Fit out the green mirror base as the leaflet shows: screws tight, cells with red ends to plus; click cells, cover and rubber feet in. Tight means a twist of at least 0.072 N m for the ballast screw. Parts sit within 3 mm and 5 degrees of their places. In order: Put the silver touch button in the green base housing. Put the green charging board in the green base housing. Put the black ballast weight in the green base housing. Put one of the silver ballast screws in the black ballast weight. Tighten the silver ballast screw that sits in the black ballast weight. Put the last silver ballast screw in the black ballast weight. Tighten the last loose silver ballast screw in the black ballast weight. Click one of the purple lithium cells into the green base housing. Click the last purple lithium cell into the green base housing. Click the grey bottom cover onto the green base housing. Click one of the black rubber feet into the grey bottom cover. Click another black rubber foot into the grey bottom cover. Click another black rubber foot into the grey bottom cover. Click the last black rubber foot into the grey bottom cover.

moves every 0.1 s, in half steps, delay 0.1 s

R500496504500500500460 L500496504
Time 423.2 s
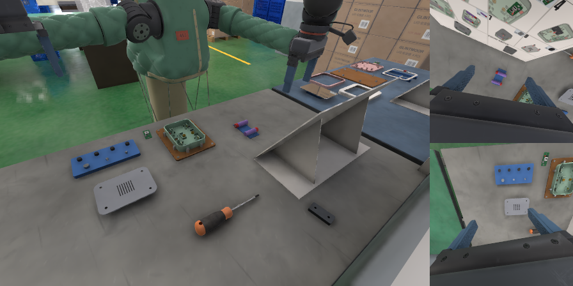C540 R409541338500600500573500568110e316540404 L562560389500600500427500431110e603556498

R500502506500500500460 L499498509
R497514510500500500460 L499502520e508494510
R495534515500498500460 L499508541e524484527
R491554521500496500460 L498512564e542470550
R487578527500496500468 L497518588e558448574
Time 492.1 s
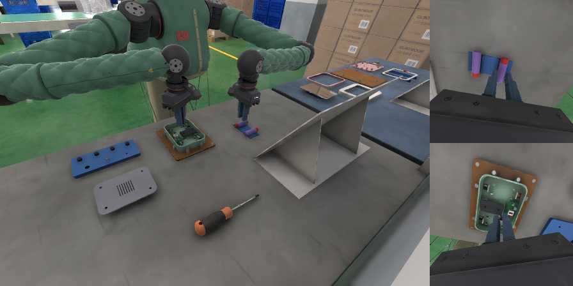C540 R473603395500600500453499412007e348560382 L530609418500600500445500584017e612569513

hold
R499500503500500500500
hold
hold
R503502501
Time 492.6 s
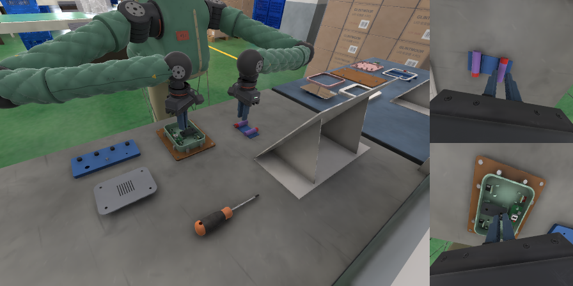C540 R473606396500600500455500411007e349562382 L530609418500600500445500584017e612569514

R503506501
R501508502
R501508504
R501510504
R499510503
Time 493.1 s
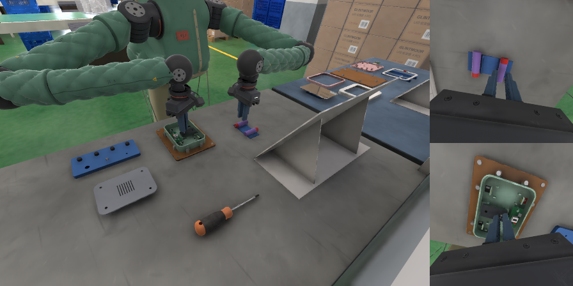C540 R474608395500600500455500411007e349563382 L530609418500600500445500584017e612569513

R499508503
R499506503
R501502502
hold
hold
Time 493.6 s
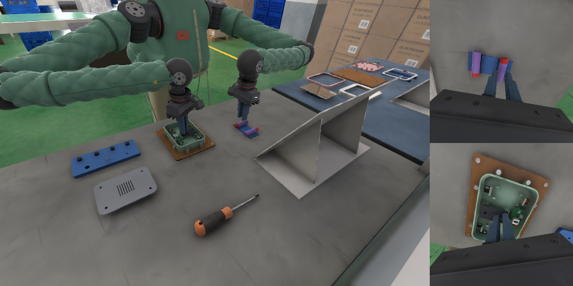C540 R473611395500600500455500411007e349563383 L530609418500600500445500584017e612569513

R501500502500514500500
R501500502500534500500
R501500502500566500500
R501500502499594498500
R501500502499610498500
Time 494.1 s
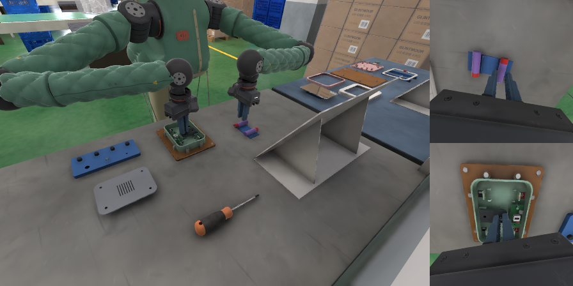C540 R473611395500600500427500432007e349564383 L530609418500600500445500584017e612569513

R501500502500614500500
R501500502500612500500e508508499
R501500502500612500500
R501500502500614500500
R501500502500612500500
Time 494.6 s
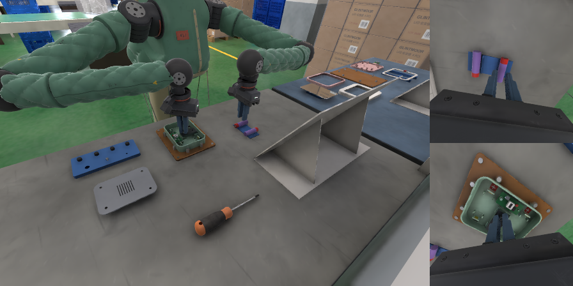C540 R473611395500600500404500529007e349565383 L530609418500600500445500584017e612569513

R501500502499612498500
R501500502499612498500
R501500502500612500500
R501500502500614500500e504506499
R501500502500612500500
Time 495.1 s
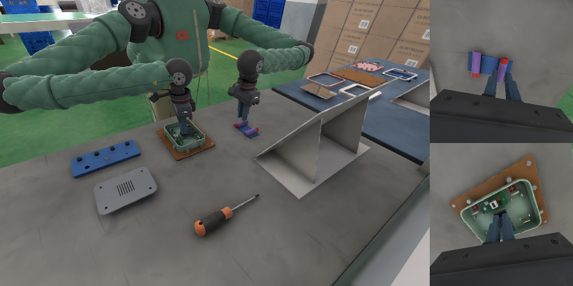C540 R473611395500600500476500597007e349567384 L530609418500600500445500584017e612569513

R501498502500614500500
R501498502499614498500
R501498502499612498500
R501498502500612500500
R501498502500612500500
